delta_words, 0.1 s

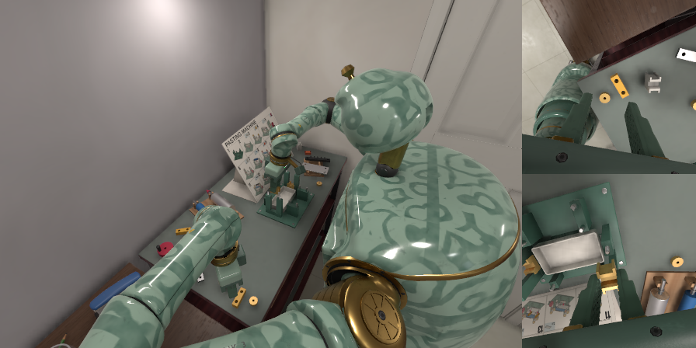R 32 567 665, -11 99 7, -51 1 -86, 20. L -94 564 304, 1 100 0, -37 0 93, 41. Base. Camera 1514, -2 61 79, 100 3 0

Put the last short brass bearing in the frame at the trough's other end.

R left 4 down 13 near 3 ccw 1 close 8 L right 1
